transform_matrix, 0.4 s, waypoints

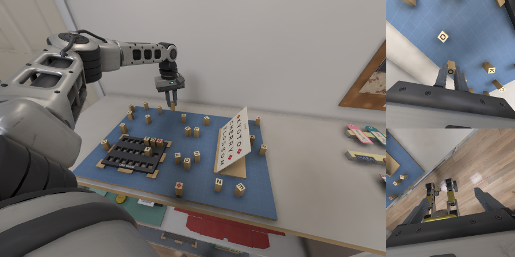R 290 -170 264, 0 0 -100, 0 -100 0, 110. L 517 479 85, 0 0 -100, -86 51 0, 17. Base. Head 37 40. Camera 108 51 431, 61 46 -65, 60 -80 0
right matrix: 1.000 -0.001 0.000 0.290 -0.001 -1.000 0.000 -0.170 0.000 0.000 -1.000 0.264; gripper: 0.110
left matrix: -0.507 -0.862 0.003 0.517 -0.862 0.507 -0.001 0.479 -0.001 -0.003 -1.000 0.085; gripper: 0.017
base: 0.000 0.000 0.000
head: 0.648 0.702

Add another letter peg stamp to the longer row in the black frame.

right matrix: 1.000 -0.001 0.000 0.290 -0.001 -1.000 0.001 -0.170 0.000 -0.001 -1.000 0.264
left matrix: -0.190 -0.982 -0.001 0.463 -0.982 0.190 -0.003 0.470 0.003 0.000 -1.000 0.100; gripper: 0.000
